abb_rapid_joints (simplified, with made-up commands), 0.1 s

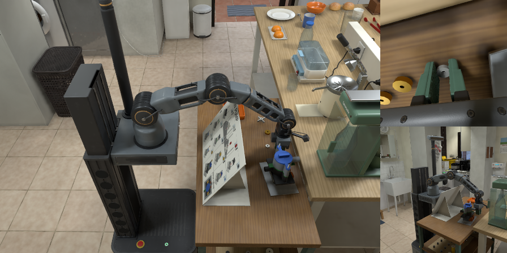R joints 0 65 60 0 55 3, 656 -5 898, 0 0 -100, -6 -100 0, 18. Torso joints 585. Base. Camera 301 -969 1964, -4 72 -69, 100 2 -4
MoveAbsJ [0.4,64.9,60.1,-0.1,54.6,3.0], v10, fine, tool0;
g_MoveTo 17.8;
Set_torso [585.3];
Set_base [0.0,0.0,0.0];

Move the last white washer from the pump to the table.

MoveAbsJ [0.5,65.7,59.9,0.0,54.0,2.9], v50, fine, tool0;
g_MoveTo 0.0;
